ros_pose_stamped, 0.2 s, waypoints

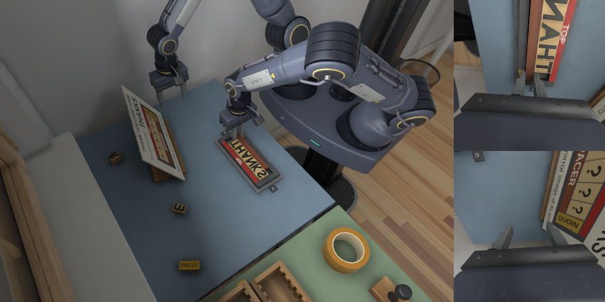R 412 -361 103, 0 0 -100, 99 -14 0, 70. L 318 -148 35, 0 0 -100, 99 -14 0, 16. Base. Camera 791 314 849, -40 -43 -81, -74 67 1
right_pose: {position: {x: 0.4122, y: -0.3608, z: 0.1028}, orientation: {x: 0.755, y: 0.656, z: 0.001, w: 0.000}}
right_gripper: {position: 0.0697}
left_pose: {position: {x: 0.3182, y: -0.1477, z: 0.0348}, orientation: {x: -0.754, y: -0.657, z: 0.000, w: 0.000}}
left_gripper: {position: 0.0157}
base: {forward: 0.0000, left: 0.0000, turn_left: 0.000}

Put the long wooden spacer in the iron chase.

right_pose: {position: {x: 0.4123, y: -0.3608, z: 0.1028}, orientation: {x: 0.755, y: 0.656, z: 0.001, w: 0.000}}
left_pose: {position: {x: 0.3183, y: -0.1477, z: 0.0350}, orientation: {x: -0.754, y: -0.657, z: 0.000, w: 0.000}}
left_gripper: {position: 0.0297}
